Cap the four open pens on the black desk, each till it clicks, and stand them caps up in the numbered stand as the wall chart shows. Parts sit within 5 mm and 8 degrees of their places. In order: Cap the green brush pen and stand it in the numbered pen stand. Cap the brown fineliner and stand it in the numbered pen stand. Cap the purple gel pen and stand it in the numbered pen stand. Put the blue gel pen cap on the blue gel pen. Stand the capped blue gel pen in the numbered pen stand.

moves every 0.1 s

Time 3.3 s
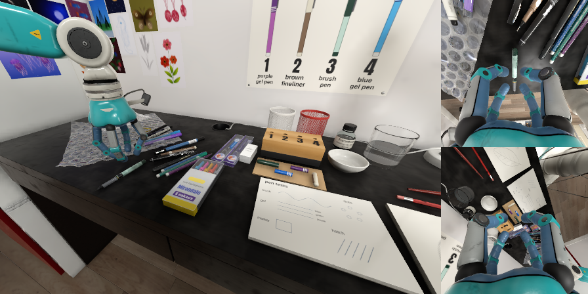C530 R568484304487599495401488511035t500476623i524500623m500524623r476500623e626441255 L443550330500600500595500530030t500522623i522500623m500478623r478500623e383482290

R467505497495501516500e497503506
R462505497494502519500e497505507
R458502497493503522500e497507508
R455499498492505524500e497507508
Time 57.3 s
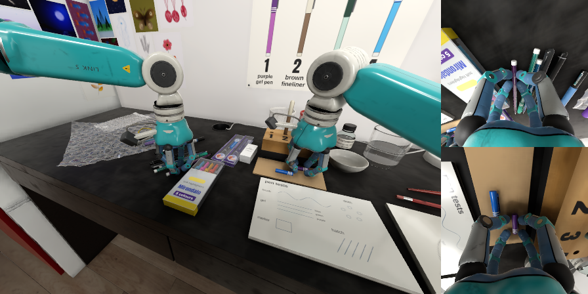C530 R548559328504599514591490540024t500481624i517500623m500518623r481500623e589526266 L473560330500600501400500505012t500513624i513500624m500487624r486500623e408493301

Rt500506500i494500500m500495500r505500500 Lt500494497i492500496m500508496r508500496
Rt500507499i494500499m500494499r506500499 Lt500493496i491500495m500509495r508500495
Rt500508499i494500500m500495500r506500500
Rt500505499i496500500m500495500r505500500 Lt500495498
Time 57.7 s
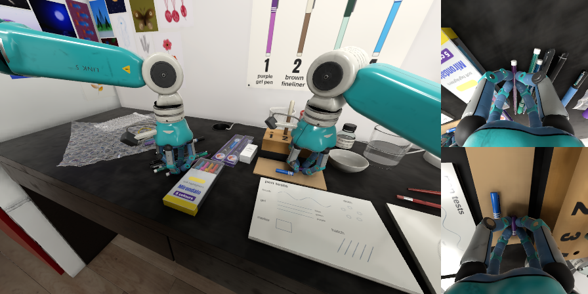C530 R548559328504599514591491540014t500486624i512500624m500513624r487500623e589526266 L473561330500600501400500505008t500511622i512500622m500489622r488500622e408493301

Rt500506497i491500495m500492496r507500496
Rt500519488i473500480m500474481r525500482 Lr506500497
Rt500521486i470500476m500471478r527500479
Ri470500476m500471477r527500480
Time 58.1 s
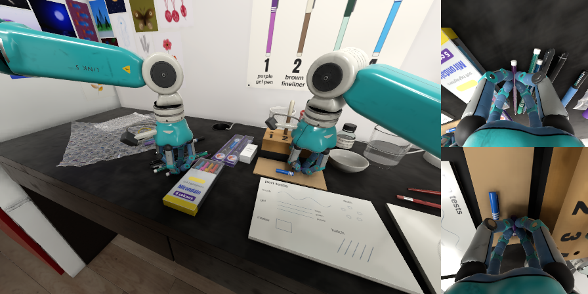C530 R548560328504599514591490540009t500489622i511500624m500512623r489500622e589526266 L473561330500600500400500505008t500511622i512500622m500489622r489500622e408493301

Ri469500475m500470476r528500479
Rt500519487r529500478
R502501499t500520486i468500474m500469475r529500477
Rt500521485i467500472m500468473r530500475
